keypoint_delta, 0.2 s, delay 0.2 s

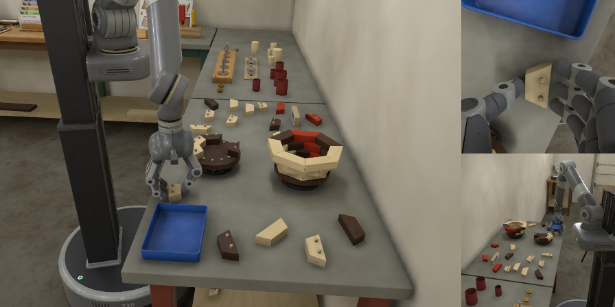R -138 578 828, 0 100 0, -99 0 -16, 38, tips 0 -32 176, 30 28 178, 0 30 178, -30 29 178. Base. Camera 610, 1 49 87, 100 -3 0

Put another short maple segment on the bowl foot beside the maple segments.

R500506500479499497522499505t500504499i500496499m500492500r500496499 B500500500
